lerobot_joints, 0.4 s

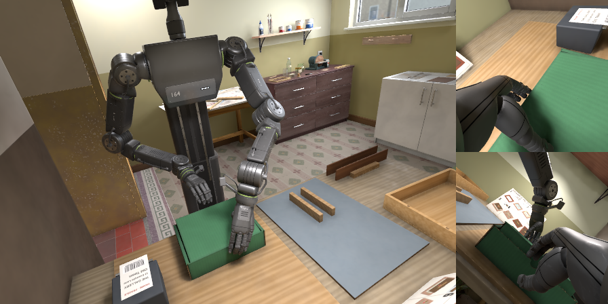R joints -21 27 -50 105 93 40 -80, 316 -58 901, 58 14 -80, 78 18 60, 32, tips 13 17 104, 17 59 105, 4 64 105, -10 60 103, -23 61 92. L joints 43 9 -64 59 54 -52 22, 520 -36 900, -38 -19 -91, -86 43 27, 81, tips 10 9 103, 17 -89 104, 3 -90 106, -11 -90 102, -23 -87 86. Torso joints 918. Base. Camera 1050 -178 1442, -86 27 -43, 35 93 -13
{"right_j1.pos": -21.0, "right_j2.pos": 26.7, "right_j3.pos": -49.5, "right_j4.pos": 104.8, "right_j5.pos": 93.1, "right_j6.pos": 39.5, "right_j7.pos": -80.0, "right_grip.pos": 40, "right_thumb_x.pos": 12.6, "right_thumb_y.pos": 17.2, "right_thumb_z.pos": 104.2, "right_index_x.pos": 17.4, "right_index_y.pos": 59.5, "right_index_z.pos": 105.3, "right_middle_x.pos": 3.5, "right_middle_y.pos": 64.0, "right_middle_z.pos": 105.2, "right_ring_x.pos": -10.4, "right_ring_y.pos": 59.8, "right_ring_z.pos": 102.6, "right_little_x.pos": -23.2, "right_little_y.pos": 61.3, "right_little_z.pos": 91.6, "left_j1.pos": 43.3, "left_j2.pos": 8.9, "left_j3.pos": -64.2, "left_j4.pos": 58.7, "left_j5.pos": 53.6, "left_j6.pos": -51.8, "left_j7.pos": 21.8, "left_grip.pos": 100, "left_thumb_x.pos": 9.8, "left_thumb_y.pos": 8.7, "left_thumb_z.pos": 102.5, "left_index_x.pos": 17.3, "left_index_y.pos": -89.4, "left_index_z.pos": 104.1, "left_middle_x.pos": 3.3, "left_middle_y.pos": -89.9, "left_middle_z.pos": 105.5, "left_ring_x.pos": -10.8, "left_ring_y.pos": -90.2, "left_ring_z.pos": 101.9, "left_little_x.pos": -23.0, "left_little_y.pos": -86.8, "left_little_z.pos": 86.3, "t1.pos": 918.1, "forward.pos": 0.0, "left.pos": 0.0, "turn_left.pos": 0.0}

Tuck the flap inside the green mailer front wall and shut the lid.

{"right_j1.pos": -20.8, "right_j2.pos": 38.9, "right_j3.pos": -45.3, "right_j4.pos": 105.0, "right_j5.pos": 83.7, "right_j6.pos": 42.7, "right_j7.pos": -59.5, "right_grip.pos": 33, "right_thumb_x.pos": 12.7, "right_thumb_y.pos": 21.4, "right_thumb_z.pos": 103.6, "right_index_x.pos": 17.4, "right_index_y.pos": 58.2, "right_index_z.pos": 105.3, "right_middle_x.pos": 3.5, "right_middle_y.pos": 61.9, "right_middle_z.pos": 105.2, "right_ring_x.pos": -10.4, "right_ring_y.pos": 59.5, "right_ring_z.pos": 102.6, "right_little_x.pos": -23.2, "right_little_y.pos": 60.8, "right_little_z.pos": 91.6, "left_j1.pos": 38.5, "left_j2.pos": 12.6, "left_j3.pos": -63.6, "left_j4.pos": 64.1, "left_j5.pos": 48.4, "left_j6.pos": -41.3, "left_j7.pos": 22.0, "left_grip.pos": 100, "left_thumb_x.pos": 6.8, "left_thumb_y.pos": 5.3, "left_thumb_z.pos": 102.6, "left_index_x.pos": 17.3, "left_index_y.pos": -89.3, "left_index_z.pos": 104.3, "left_middle_x.pos": 3.3, "left_middle_y.pos": -90.1, "left_middle_z.pos": 105.5, "left_ring_x.pos": -10.7, "left_ring_y.pos": -89.8, "left_ring_z.pos": 101.7, "left_little_x.pos": -23.1, "left_little_y.pos": -88.1, "left_little_z.pos": 86.0, "t1.pos": 917.9, "forward.pos": 0.0, "left.pos": 0.2, "turn_left.pos": 0.0}
